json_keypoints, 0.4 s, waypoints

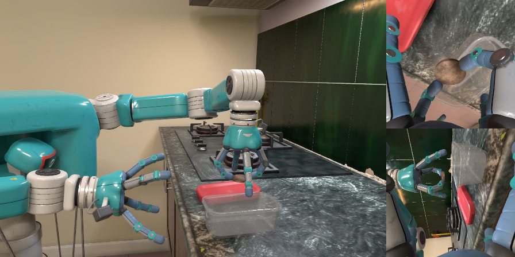R 491 162 88, 54 83 -10, -63 32 -71, 126, tips 0 -86 115, 86 0 115, 0 86 115, -86 0 115. L 545 346 90, 0 1 -100, 66 75 1, 33, tips 0 22 111, 79 0 121, 0 -24 111, -77 0 121. Camera 911 -165 317, -71 69 -18, 69 72 1
{"right": {"points": [426.0, 62.0, 100.2, 536.9, 138.7, 139.7, 445.0, 185.6, 36.3], "thumb": [0.0, -85.8, 114.8], "index": [85.8, 0.0, 115.2], "middle": [0.0, 86.2, 115.1], "ring": [-85.5, 0.0, 115.3]}, "left": {"points": [544.7, 345.0, 210.4, 562.3, 366.0, 90.6, 527.1, 326.1, 90.2], "thumb": [0.0, 22.4, 111.3], "index": [78.7, 0.0, 120.7], "middle": [0.0, -24.2, 111.3], "ring": [-77.1, 0.0, 121.4]}}

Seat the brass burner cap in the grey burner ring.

{"right": {"points": [426.1, 62.1, 100.0, 537.0, 138.8, 139.5, 445.1, 185.7, 36.1], "thumb": [0.0, -86.0, 115.2], "index": [86.3, 0.0, 114.4], "middle": [0.0, 85.9, 114.8], "ring": [-85.6, 0.0, 115.2]}, "left": {"points": [485.7, 430.7, 212.1, 500.5, 444.4, 92.3, 470.3, 420.6, 92.0], "thumb": [0.0, 11.4, 104.3], "index": [78.5, 0.0, 120.9], "middle": [0.0, -7.2, 101.3], "ring": [-76.5, 0.0, 121.7]}}
